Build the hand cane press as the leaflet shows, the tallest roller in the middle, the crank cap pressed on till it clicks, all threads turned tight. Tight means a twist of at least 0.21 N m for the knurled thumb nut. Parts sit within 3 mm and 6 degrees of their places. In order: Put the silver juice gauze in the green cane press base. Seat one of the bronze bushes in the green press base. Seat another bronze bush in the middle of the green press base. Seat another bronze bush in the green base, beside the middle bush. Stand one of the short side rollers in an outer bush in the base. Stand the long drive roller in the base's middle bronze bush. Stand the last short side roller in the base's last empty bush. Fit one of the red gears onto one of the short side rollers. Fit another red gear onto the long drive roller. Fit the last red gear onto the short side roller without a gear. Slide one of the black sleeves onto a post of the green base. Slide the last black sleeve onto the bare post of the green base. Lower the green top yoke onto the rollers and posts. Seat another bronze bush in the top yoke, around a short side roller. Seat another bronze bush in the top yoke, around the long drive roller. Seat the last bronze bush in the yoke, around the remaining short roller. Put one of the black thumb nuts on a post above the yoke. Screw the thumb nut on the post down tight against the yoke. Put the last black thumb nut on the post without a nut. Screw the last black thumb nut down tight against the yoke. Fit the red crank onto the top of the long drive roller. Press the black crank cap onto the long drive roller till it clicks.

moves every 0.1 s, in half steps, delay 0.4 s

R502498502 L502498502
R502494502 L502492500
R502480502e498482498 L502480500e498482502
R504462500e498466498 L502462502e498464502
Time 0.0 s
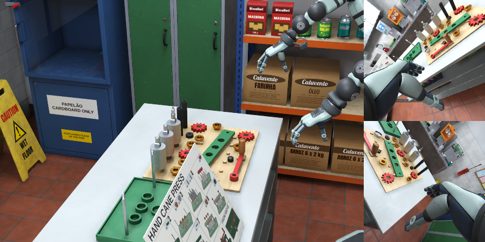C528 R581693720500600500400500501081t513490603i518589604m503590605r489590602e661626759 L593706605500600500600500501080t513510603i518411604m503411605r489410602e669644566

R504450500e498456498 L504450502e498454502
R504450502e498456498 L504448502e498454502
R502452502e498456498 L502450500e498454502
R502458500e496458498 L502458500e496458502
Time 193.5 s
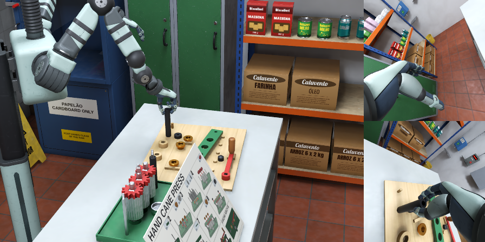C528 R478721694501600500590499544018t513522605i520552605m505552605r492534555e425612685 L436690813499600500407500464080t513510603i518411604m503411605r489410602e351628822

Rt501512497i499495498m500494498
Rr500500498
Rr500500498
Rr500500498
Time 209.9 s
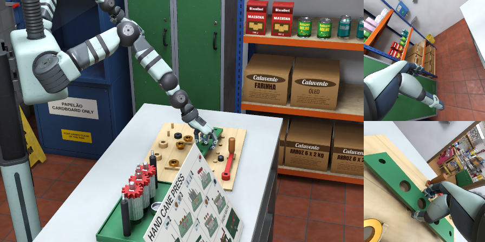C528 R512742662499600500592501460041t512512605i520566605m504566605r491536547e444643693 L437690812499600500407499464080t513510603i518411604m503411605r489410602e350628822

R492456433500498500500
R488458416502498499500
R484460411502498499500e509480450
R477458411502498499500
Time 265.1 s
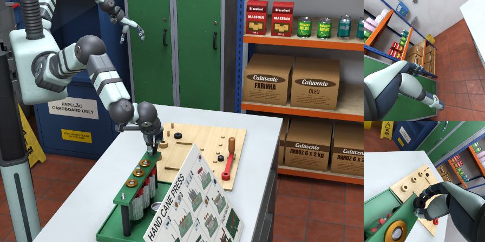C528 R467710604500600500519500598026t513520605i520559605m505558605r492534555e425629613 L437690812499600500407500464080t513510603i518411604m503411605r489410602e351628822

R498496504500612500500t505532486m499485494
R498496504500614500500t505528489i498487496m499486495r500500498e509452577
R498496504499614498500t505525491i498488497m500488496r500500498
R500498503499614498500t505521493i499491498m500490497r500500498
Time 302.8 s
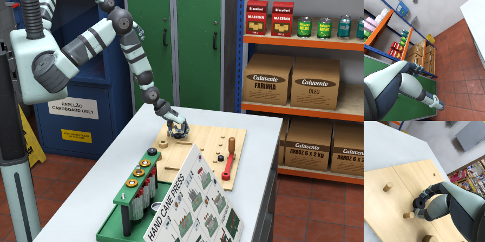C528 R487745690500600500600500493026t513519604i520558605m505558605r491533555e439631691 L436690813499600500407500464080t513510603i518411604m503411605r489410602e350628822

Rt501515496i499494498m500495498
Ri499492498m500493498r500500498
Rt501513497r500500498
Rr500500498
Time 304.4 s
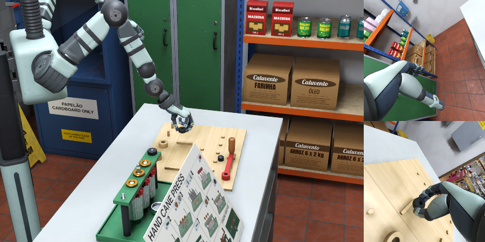C528 R493731674500600500600500492023t513521604i520557605m506557605r491535548e436621678 L436690812500600500407500464080t513510603i518411604m503411605r489410602e350628822

R494472394
R485472393500502497500
R478472393
R474472394
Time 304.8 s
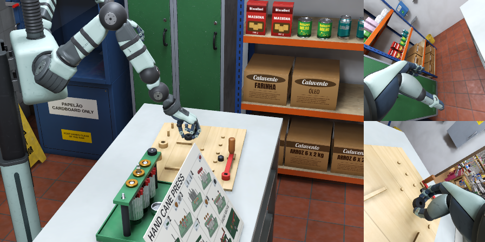C528 R497726652501600500600499491023t513521604i520557605m506557605r491536547e437618661 L436690812499600500407499464080t513510603i518411604m503411605r489410602e350628822

R471472396
R469472398500502500500
R471470396r500501499
R471470396e476504456
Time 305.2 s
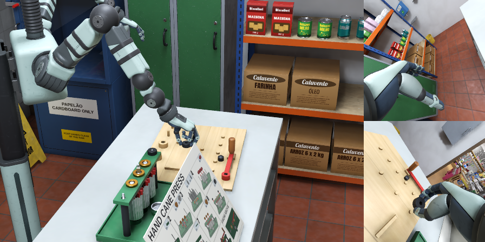C528 R494720629502600500600498490023t513521604i520557605m506557605r491536547e432615645 L437690812499600500407499464080t513510603i518411604m503411605r489410602e350628822

R471472396500502500500e488508469
R469472398e502514476
R465472398499502498500e498516471
R460472399e494520466
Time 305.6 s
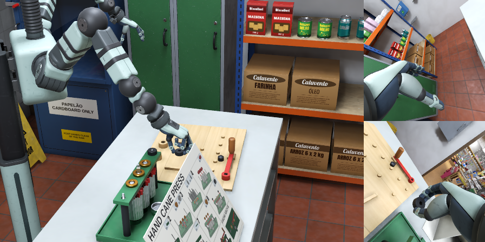C528 R488714606501600500599499489023t513521604i520557605m506557605r491536547e425614633 L436690812499600500407500464080t513510603i518411604m503411605r489410602e351628822

R453472403e491522462
R444472407500502500500e495524464
R436474413e498528464
R429474418499502498500e494530459
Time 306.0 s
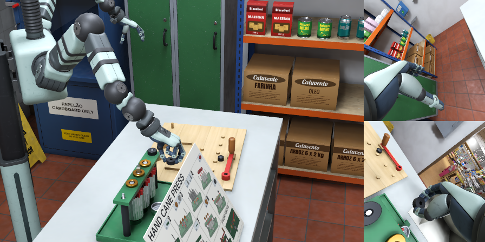C528 R481709584502600500599498488023t513521604i520557605m506557605r491537547e423616626 L437690812499600500407499464080t513510603i518411604m503411605r489410602e351628822

R423474423e484530457
R419476428500502497500e471526452
R418482432
R424492440
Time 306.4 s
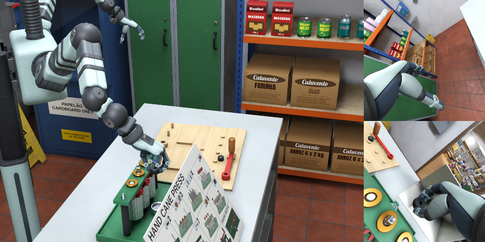C528 R469703565502600499599498487023t513521604i520557605m506557605r491537547e422621618 L436690812499600500407500464080t513510603i518411604m503411605r489410602e351628822

R451520462
R478542484
R495532496498502501500m499494498e511522491
hold
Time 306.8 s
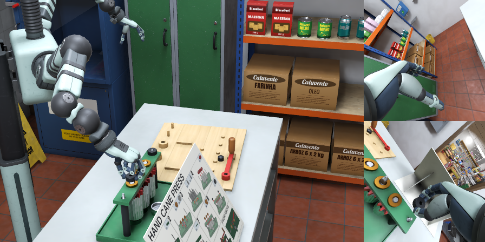C528 R453699549503600500599497486023t513521604i520557605m506557605r491537547e415626608 L437690812499600500407499464080t513510603i518411604m503411605r489410602e351628822

hold
hold
hold
R496498501
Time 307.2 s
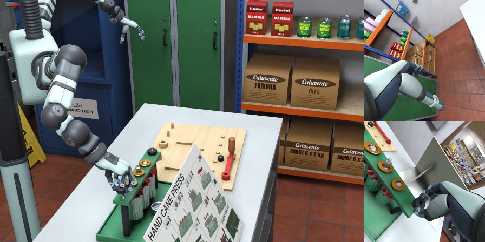C528 R448705546503600499599497486023t513521604i520557605m505557605r491537547e412632602 L437690812499600500407499464080t513510603i518411604m503411605r489410602e351628822

R497498502
hold
hold
R497496502
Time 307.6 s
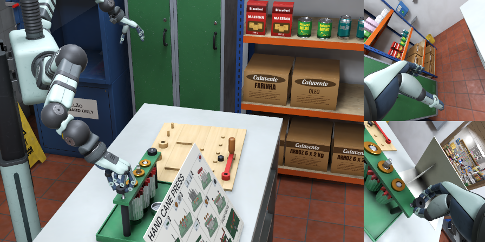C528 R448705546503600499599497486023t513521604i520557605m505557605r491537547e413632603 L436690812499600500407500464080t513510603i518411604m503411605r489410602e351628822

hold
hold
R498504501503500500500
R503510500
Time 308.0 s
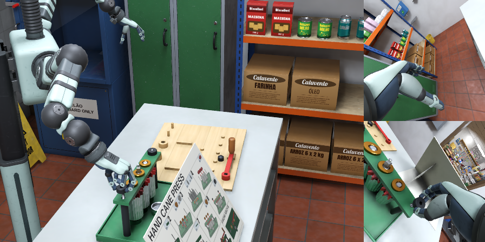C528 R448705546503600499599497486023t513521604i520557605m505557605r491537547e413632603 L437690812499600500407499464080t513510603i518411604m503411605r489410602e351628822

R503508500501500502500
R500502500
R498500501
R497504502
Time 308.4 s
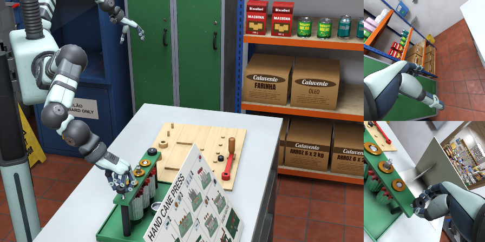C528 R448705546502600500599498486023t513521604i520557605m505557605r491537547e413632603 L437690812499600500407500464080t513510603i518411604m503411605r489410602e351628822

R497506502500504500500
R498506501500510500500
R498504501500520500500
R497504502500530500500e534492524
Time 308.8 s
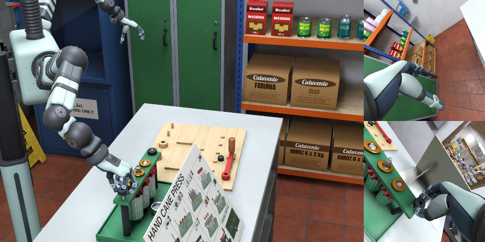C528 R449707546502600500599499486023t513521604i520557605m505557605r491537547e413633602 L437690812499600500407499464080t513510603i518411604m503411605r489410602e351628822

R497506502500542500500
R498508501500554500500
R497506502500570500500
R496504501500584500500t501516496m500494498
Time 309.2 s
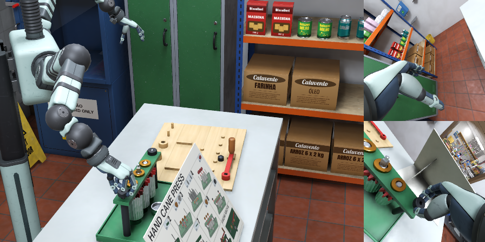C528 R449708546502600501597499475023t513521604i520557605m505557605r491537547e415632604 L436690812499600500407500464080t513510603i518411604m503411605r489410602e351628822

R497504502500594500500t501518495i499492498m500493497
R497504502500598500500t502520494i499491498m500492497
R497504502500600500500t502520494m500491497
R496504501500600500500t503520494
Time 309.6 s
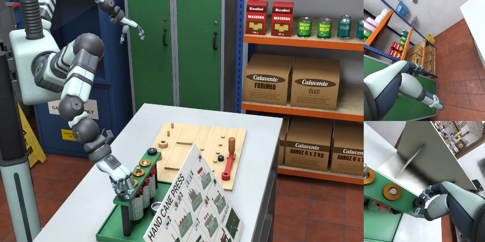C528 R449710546502600500577498436023t512521604i520557605m505556605r491537547e424628614 L436690812499600500407500464080t513510603i518411604m503411605r489410602e351628822

R497504500500600500500i499490497
R497504500500600500500
R497504500502602499500
R497504500502602499500
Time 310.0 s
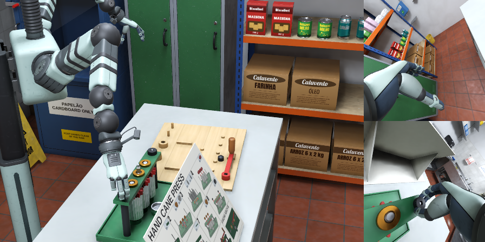C528 R449710546502600498516497401022t512522604i520557605m505557605r491537547e435625629 L437690812499600500407499464080t513510603i518411604m503411605r489410602e351628822

R497502500503602500500
R498502501503600500500
R499502498502600499500
R499502498502598499500
